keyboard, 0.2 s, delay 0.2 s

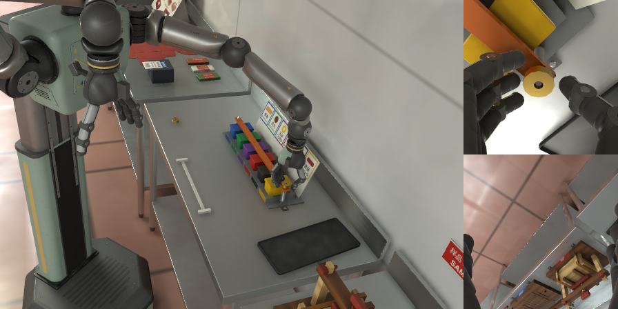R -201 553 813, 0 100 0, 50 0 87, 126, tips 0 -75 145, 23 74 147, 0 74 147, -23 74 147. L 304 1001 1258, 0 100 0, 88 0 -48, 36, tips 0 27 145, 23 -23 146, 0 -27 147, -23 -23 146. Base. Camera 1101, 6 58 81, 99 -11 0

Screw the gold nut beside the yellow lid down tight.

L> q25 x1
